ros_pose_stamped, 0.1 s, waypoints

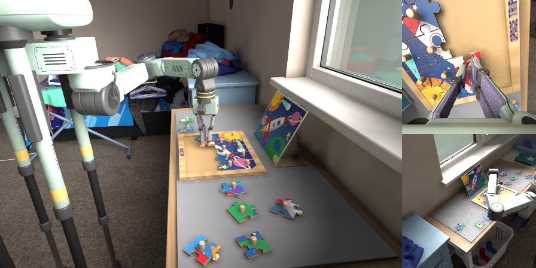R 574 49 53, 0 0 -100, -95 31 0, 9. Base. Camera 472 -826 452, 9 91 -41, 99 -11 -3
pose: {position: {x: 0.5740, y: 0.0488, z: 0.0527}, orientation: {x: -0.588, y: 0.809, z: -0.001, w: 0.002}}
gripper: {position: 0.0090}
base: {forward: 0.0000, left: 0.0000, turn_left: 0.000}

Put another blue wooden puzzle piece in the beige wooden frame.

pose: {position: {x: 0.5738, y: 0.0496, z: 0.0443}, orientation: {x: -0.588, y: 0.809, z: -0.002, w: 0.002}}
gripper: {position: 0.0071}
base: {forward: 0.0000, left: 0.0005, turn_left: 0.001}
